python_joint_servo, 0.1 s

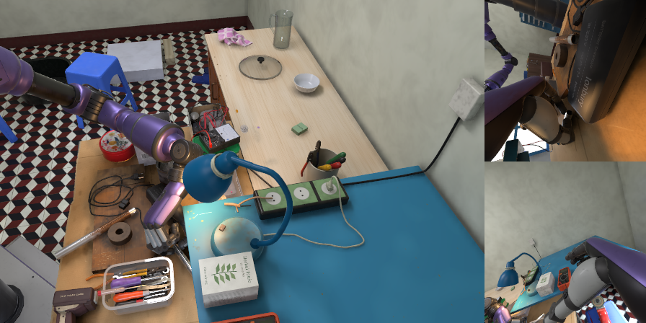R joints 52 35 -45 101 -93 40 -143, 782 -9 422, -20 87 -45, 94 30 17, 168, tips 26 -19 216, 37 182 218, 7 183 219, -22 184 213, -49 181 180. L joints -2 40 4 102 89 -77 -128, 604 458 15, 59 -26 -76, 43 90 3, 2, tips 29 -62 195, 31 -103 198, 11 -76 130, -17 -71 116, -37 -68 104. Torso joints 415. Camera 1103 37 1142, -35 58 -74, 85 53 2
right.servo_j([0.911, 0.616, -0.787, 1.770, -1.618, 0.696, -2.494])
right.gripper.move(0.168)
right.move_thumb(0.026, -0.019, 0.216)
right.move_index(0.037, 0.182, 0.218)
right.move_middle(0.007, 0.183, 0.219)
right.move_ring(-0.022, 0.184, 0.213)
right.move_little(-0.049, 0.181, 0.180)
left.servo_j([-0.029, 0.704, 0.063, 1.781, 1.554, -1.352, -2.237])
left.gripper.move(0.002)
left.move_thumb(0.029, -0.062, 0.195)
left.move_index(0.031, -0.103, 0.198)
left.move_middle(0.011, -0.076, 0.130)
left.move_ring(-0.017, -0.071, 0.116)
left.move_little(-0.037, -0.068, 0.104)
torso.move(0.415)

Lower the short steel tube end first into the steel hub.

right.move_thumb(0.026, -0.018, 0.216)
left.servo_j([-0.019, 0.722, 0.053, 1.783, 1.553, -1.374, -2.168])
left.gripper.move(0.000)
left.move_thumb(0.030, -0.063, 0.195)
left.move_index(0.032, -0.101, 0.197)
left.move_little(-0.037, -0.069, 0.105)
